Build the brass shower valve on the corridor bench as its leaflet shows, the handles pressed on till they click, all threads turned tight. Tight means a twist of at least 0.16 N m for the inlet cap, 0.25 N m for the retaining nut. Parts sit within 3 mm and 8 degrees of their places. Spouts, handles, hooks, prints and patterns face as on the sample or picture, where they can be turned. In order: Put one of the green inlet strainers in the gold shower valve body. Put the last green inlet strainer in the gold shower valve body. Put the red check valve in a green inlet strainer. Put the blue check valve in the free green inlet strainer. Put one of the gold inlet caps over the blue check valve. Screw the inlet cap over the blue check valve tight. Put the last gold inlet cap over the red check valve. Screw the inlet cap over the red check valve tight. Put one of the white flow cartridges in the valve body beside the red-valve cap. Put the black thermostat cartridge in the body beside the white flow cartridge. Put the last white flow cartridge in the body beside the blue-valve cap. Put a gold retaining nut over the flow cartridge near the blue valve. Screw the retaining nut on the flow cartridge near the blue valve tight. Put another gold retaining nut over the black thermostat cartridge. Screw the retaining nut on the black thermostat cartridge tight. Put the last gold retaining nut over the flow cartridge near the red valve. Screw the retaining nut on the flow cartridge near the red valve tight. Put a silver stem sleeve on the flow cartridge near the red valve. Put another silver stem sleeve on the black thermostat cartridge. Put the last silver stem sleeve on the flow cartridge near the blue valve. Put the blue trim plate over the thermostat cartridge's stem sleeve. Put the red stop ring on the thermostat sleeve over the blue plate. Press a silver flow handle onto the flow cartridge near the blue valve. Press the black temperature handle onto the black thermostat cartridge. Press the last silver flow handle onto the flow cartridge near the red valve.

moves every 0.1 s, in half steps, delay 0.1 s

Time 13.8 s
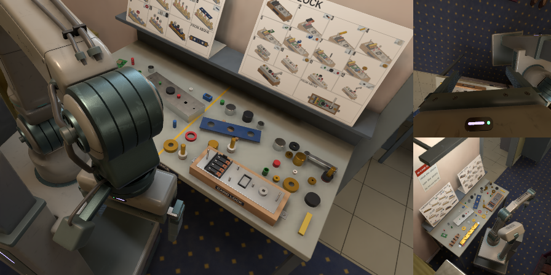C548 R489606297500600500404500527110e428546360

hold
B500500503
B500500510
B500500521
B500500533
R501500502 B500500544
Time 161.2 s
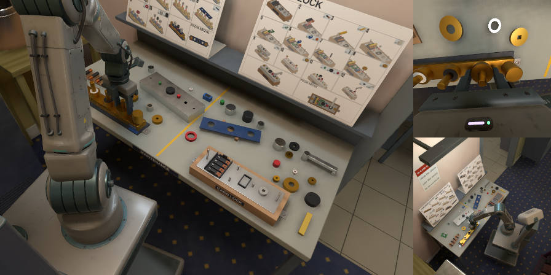C548 R447675431500600499578499437049e443553370

R500500500500622500500
R500500500500622500500
R500500500500624500500
R500500500500624500500e470506500
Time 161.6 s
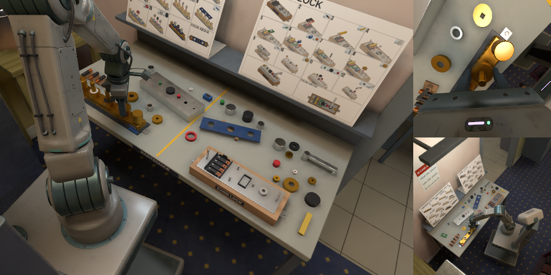C548 R447676431500600499503499400049e438553370

R500500500500622500500
R500500500500622500500
R500500500500622500500e467506502
R500500500500622500500
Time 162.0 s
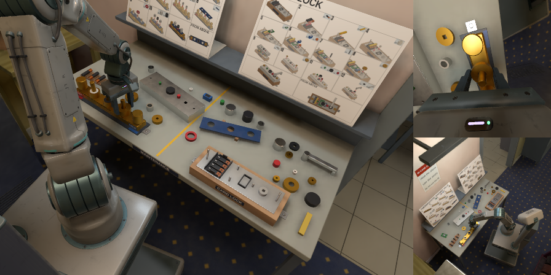C548 R447676431500600499425499434049e433555371

R500500500500622500500
R500500500500622500500e460512502
R500500500500622500500
R500500500500624500500
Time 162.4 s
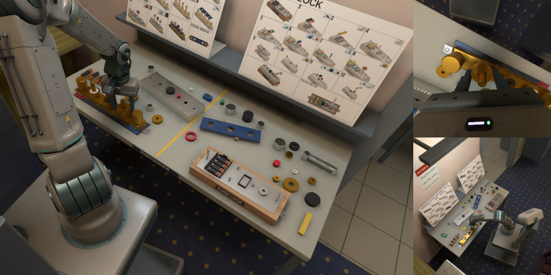C548 R447676431500600500401500514049e425556371

R500500500500624500500e450518505
R500500500500622500500
R500500500500622500500
R500500500500622500500e441532505
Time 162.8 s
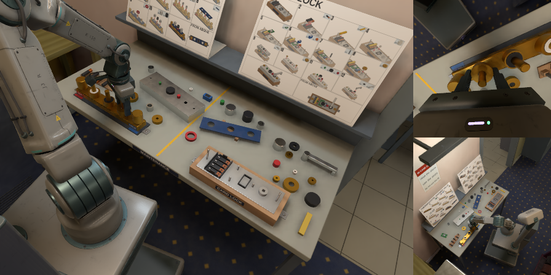C548 R447676431500600500448500585049e415560372

R500500500500622500500
R500500500500622500500
R500500500500622500500
R497500499500622500500e439548509
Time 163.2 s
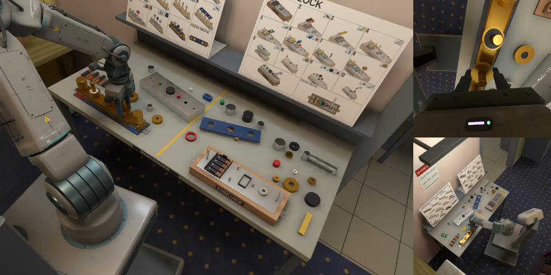C548 R447676430500600500531500595049e404567373

R497500499500622500500
R498500501500622500500
R500500500500622500500
R500500500500622500500e453556514
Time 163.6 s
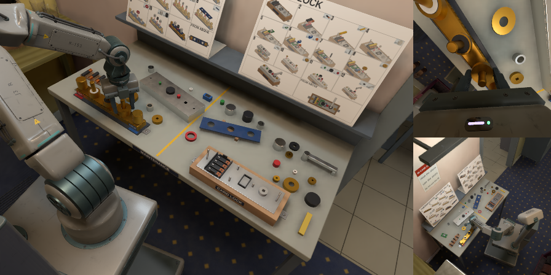C548 R447676430500600500593500537049e392576375

R500500500500622500500
R500500500500616500510
R498500501500574500509
R498500501498530501500
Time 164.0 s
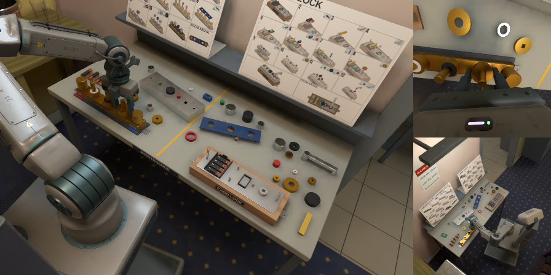C548 R447676430500600500589500455049e384587378

hold
R504500498499492498500
R504500498500452500500e509486495
R501500497500408500500
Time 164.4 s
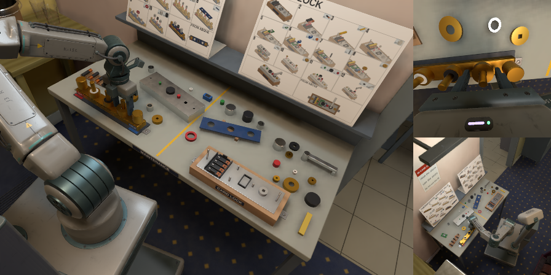C548 R447676431501600499585499447058e384588378

R502500499500382500500
R500498500500378500500
R500498500500378500500e546448488
R500500500500378500500
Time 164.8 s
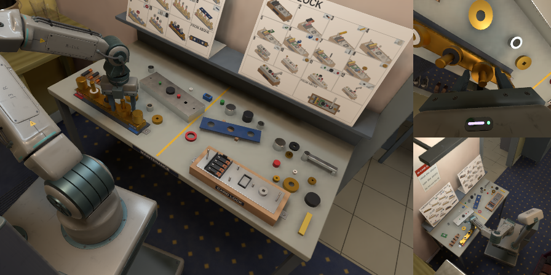C548 R447676430500600499599500515058e390579376

R500500500500378500500
R500500500500378500500e554452491
R500498500500378500500
R500498500500378500500
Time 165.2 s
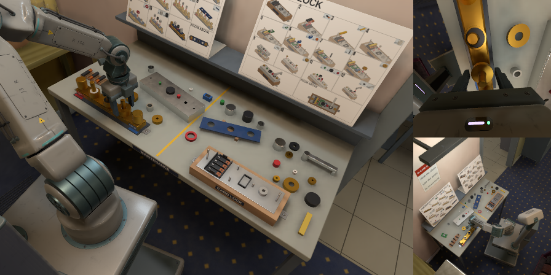C548 R447676431500600500552500585058e400569374

R502498499500378500500e558466493
R502500499500378500500
R499500498500378500500
R500498500498378501500e551478497
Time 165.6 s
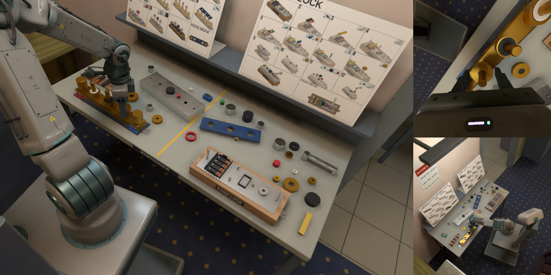C548 R447676430500600500458500591058e415560371

R500498500498378501500
R498500501500376500500
R500500500500378500500
R502500499500378500500e536488499
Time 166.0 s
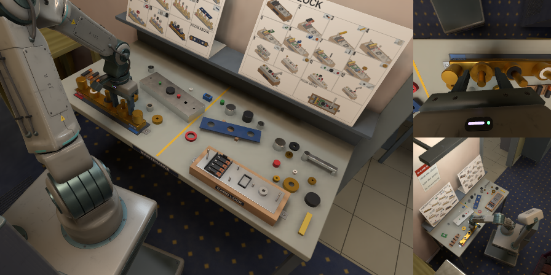C548 R447676431500600500407500537058e423557371

R500498500500378500500
R500498500500378500500
R502498499500378500500
R500500500500378500500
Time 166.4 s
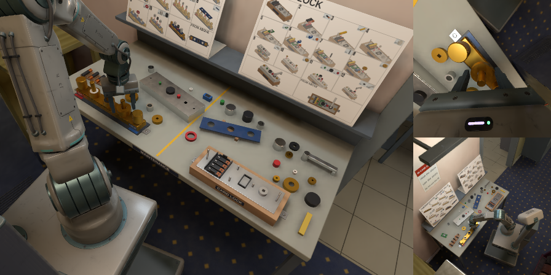C548 R447675430500600499412500452058e431555371

R500500500500378500500e524496498
R500500500500378500500
R500500500500378500500
R500500500500378500500
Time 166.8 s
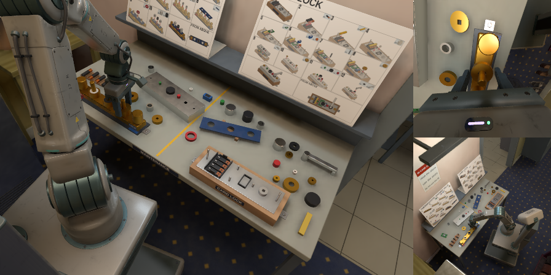C548 R447676430500600499480499402058e436554370

R500500500500378500500
R500500500500378500500
R502498499500378500500e520498498
R502498499500386500460
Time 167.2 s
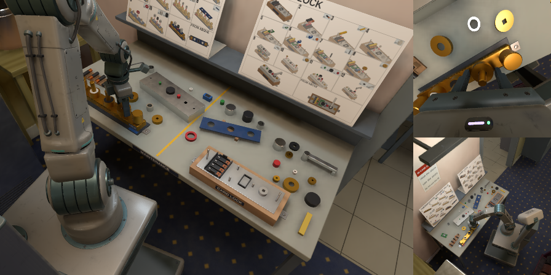C548 R447676431500600500562499421058e442553370

R500500500500426500460
R500500500501470502460
R500500500501496502490
R500500500500500500490
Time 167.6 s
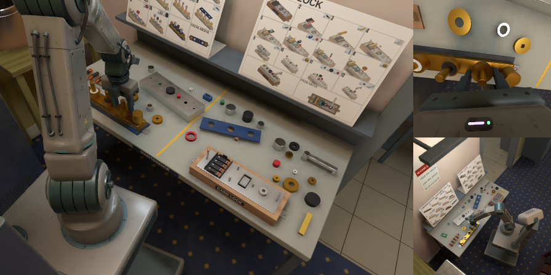C548 R447675430500600500594500465049e445553370

R500500500500500500490
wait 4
R500500500500548500500
R500500500500596500500
R500500500500620500500e473502501
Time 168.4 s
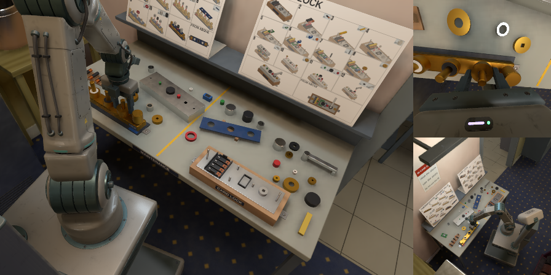C548 R447675430500600500589500455049e444553370

R500500500500622500500
R500500500500622500500
R500500500500622500500
R500500500500622500500e470504503
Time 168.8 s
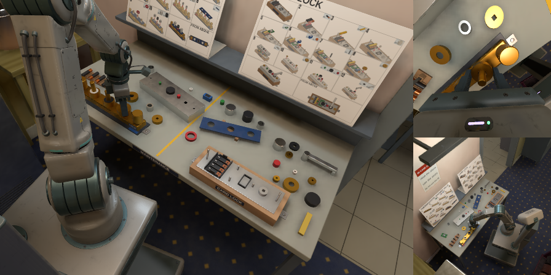C548 R447675431500600499524499403049e439553370

R500500500500624500500
R500500500500624500500
R500500500500622500500
R500500500500622500500e466508500
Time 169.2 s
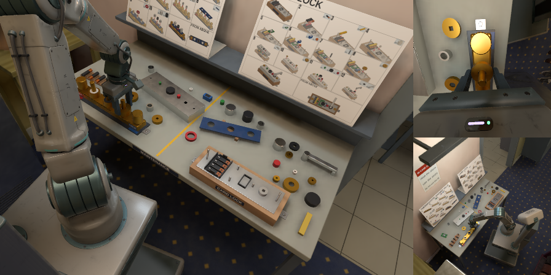C548 R447675431500600499441499419049e434554371

R500500500500622500500
R500500500500622500500
R500502500500622500500e459512504
R500502500500622500500
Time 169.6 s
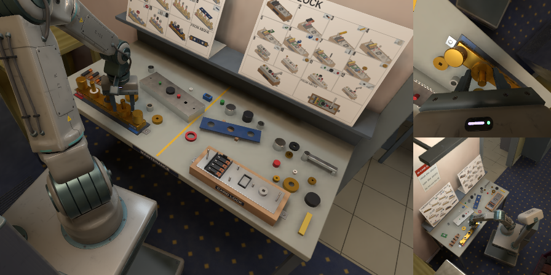C548 R447676431500600500400500493049e427556371

R499502498500622500500
R499502498500622500500e452520504
R497502499500622500500
R497502499500622500500
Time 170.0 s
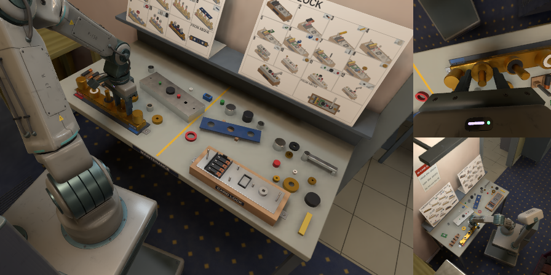C548 R447676431500600500430500571049e418559371

R497502499498624501500e442532507
R497502499500624500500
R497502499500622500500
R497502499500622500500e441542512
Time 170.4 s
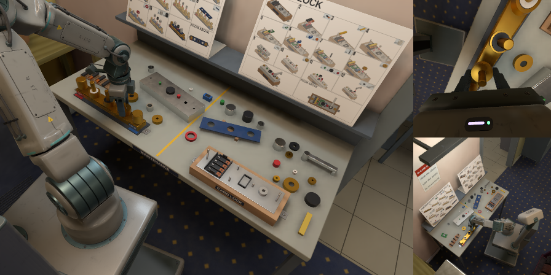C548 R447676430500600500521500598049e404567373

R498502501500622500500
R498502501500622500500e441552514
R498502501500622500500
R498502501500622500500
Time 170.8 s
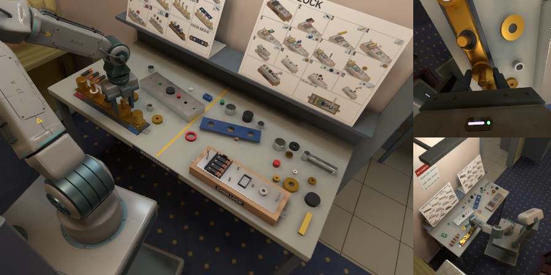C548 R447676430500600500582500557049e395574375

R498502501500622500500e454556512
R498502501500622500500
R498502501500616500500
R498502501500576500500
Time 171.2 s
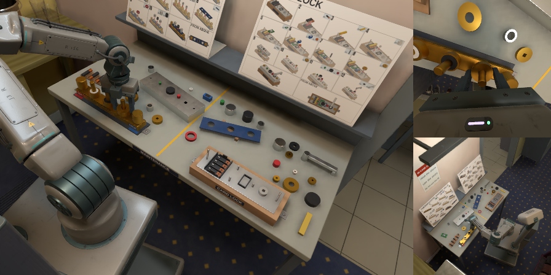C548 R447676430500600499597500474049e386585377

R500502500500534500500
hold
hold
R499502498500502500511
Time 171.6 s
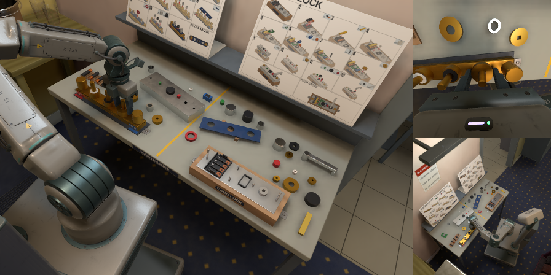C548 R447676431501600500583499444049e383588378

hold
hold
R502500499498502501500
hold
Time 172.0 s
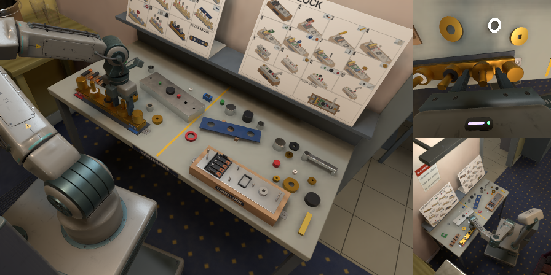C548 R447676431501600500583499444060e383589377

hold
hold
R500486500
R502468499500498500500e499492489
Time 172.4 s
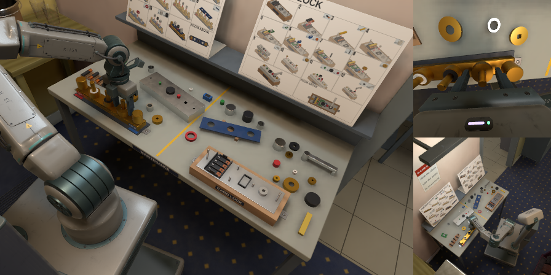C548 R447676430500600499582499443060e383589378

R509438495500492500500e506476481
R525416491500482500500
R558420477500456500500
R589440463500428500500
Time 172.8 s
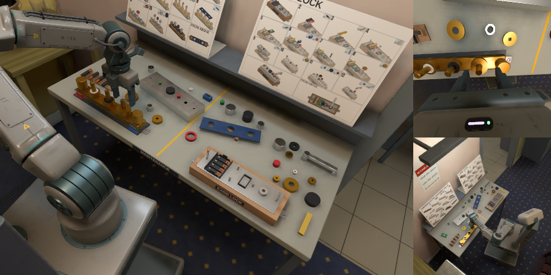C548 R450662429500600500587499451060e385584374

R612468454500410500500
R621488450500404500500
R622498449500402500500
R622500449500402500500
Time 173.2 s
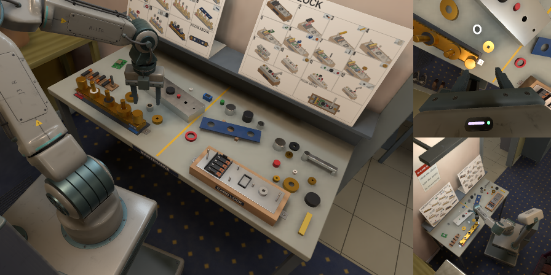C548 R473657420500600500599500513060e403567373

R621500450500402500500
R621500450499400498503
R621498450499400498500
R621498450499402498500
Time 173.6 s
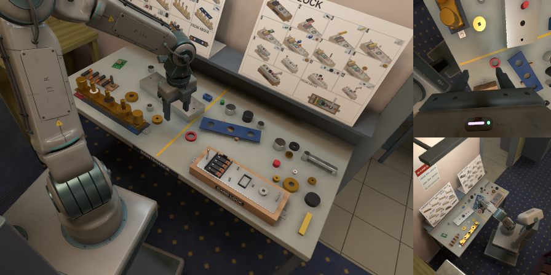C548 R498657410499600500567500574063e430555370

R621500450500402500500e594494505
R622500449500402500500e587504514
R622500449500402500500e587510516
R624500448502402499500e587514514
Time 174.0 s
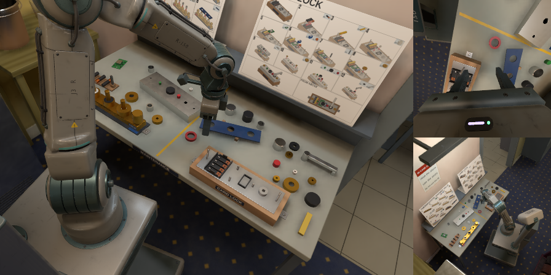C548 R522656400499600500504500600063e451553370

R624500448502402499500
R621500447499402498500
R621500447499400498500
R621500447500400500503
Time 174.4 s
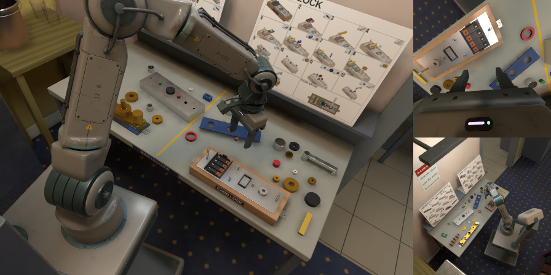C548 R547656389499600500439500579063e469556373

R623500446502402499500
R621502447502402499500
R620508448501402497500e598546483
R614522451499406498500
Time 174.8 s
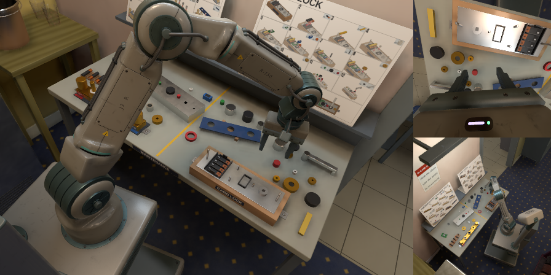C548 R572657379499600500402499521066e490563370

R594554460499424498500
R569578471502446499500
R535578485502470499500
R512560498
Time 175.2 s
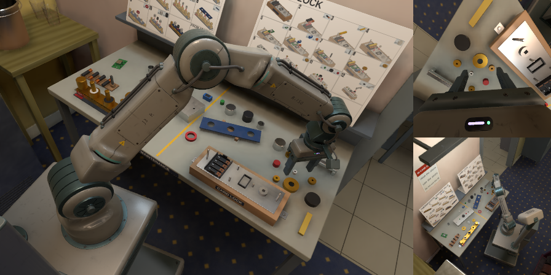C548 R590668371499600500404499473066e508575366

R499534503499498498500
R498514501
hold
hold
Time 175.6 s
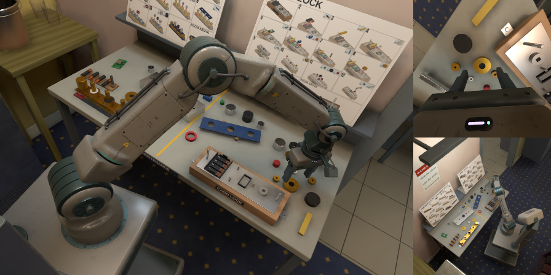C548 R591675371499600500404499470066e512578367

hold
R500500500
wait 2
R500506500
R500514500
R500526500
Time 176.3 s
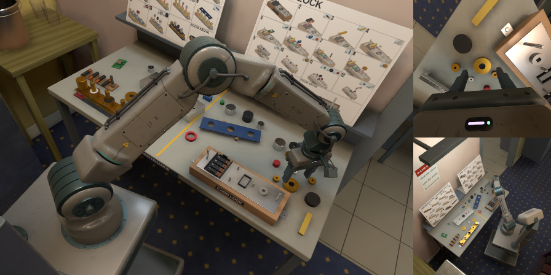C548 R591676371499600500404499471066e512578367

R500536500
R500542500
R499542498
R499532498
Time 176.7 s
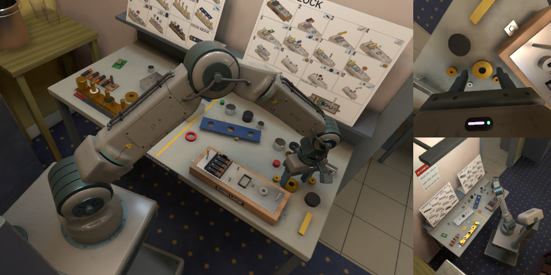C548 R591684371499600500404499471066e515582368

R500520500
hold
hold
hold
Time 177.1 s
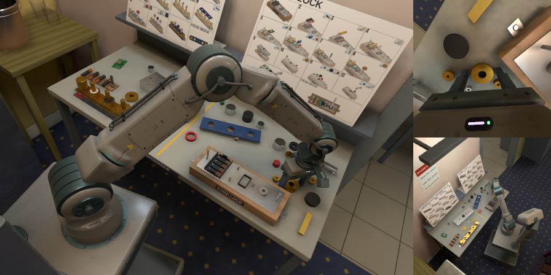C548 R591687371499600500404499471066e516583368

R498500501500500500460
R498500501500500500460
R500500500500498500460
R500500500500498500490
R500500500500500500490
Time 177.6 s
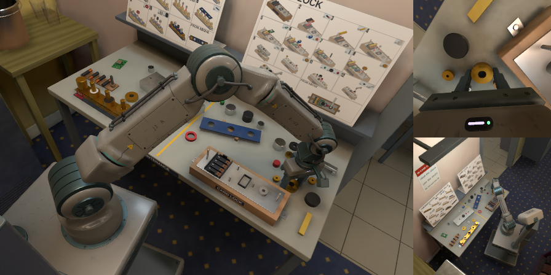C548 R591687371499600500405499470049e516583368

R500500500500502500490
hold
hold
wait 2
R500484500
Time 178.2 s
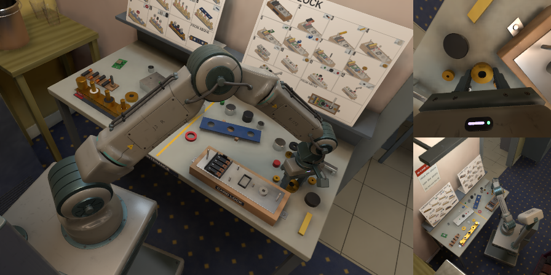C548 R591687371499600500404499471049e516583368

R500464500e488486502
R496432502500498500500e475470500
R487406505500494500500e464458492
R468390513500484500500e446442489
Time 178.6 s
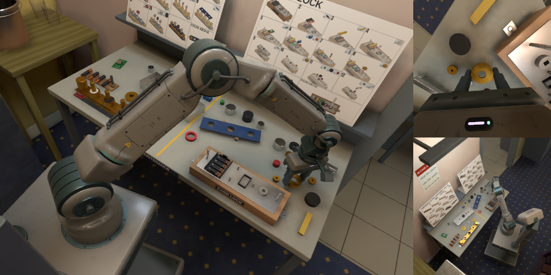C548 R590677371500600500405499470049e513580368

R445394524500472500500
R416424539500460500500
R394458547500448500500
R381484554500442500500
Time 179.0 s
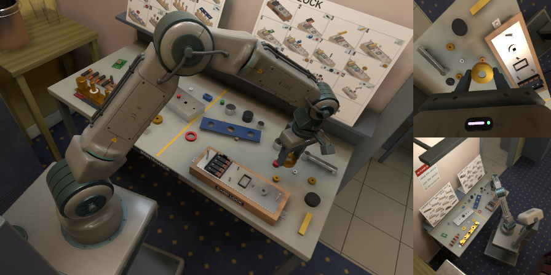C548 R577659377500600500414500449049e500567365

R377494554500440500500
R379500553499442503500
R379500553499442503500
R380500555501440502500
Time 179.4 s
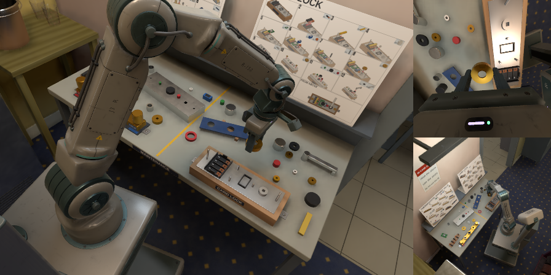C548 R552658388500600500442500418049e483556361

R377498554500440500500
R379498553500440500500
R379500553500440500500
R379500553501442502500
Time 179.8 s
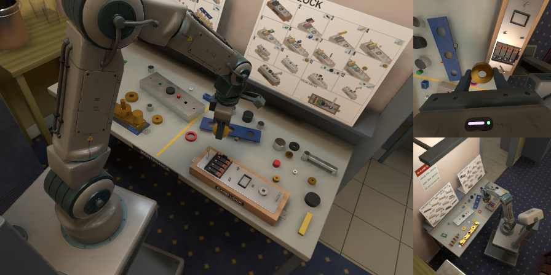C548 R527658399500600500482500402049e470550355

R379500553501442502500
R380498555498440501500
R379498553498440501500
R379500553501442502500
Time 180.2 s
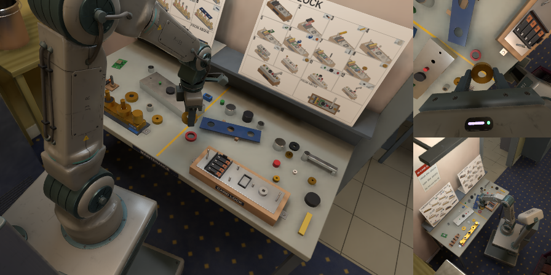C548 R502658410501600499525499403049e462548352

R379500553501442502500
R380500555501440502500
R378500556500440500500
R379500553500440500500
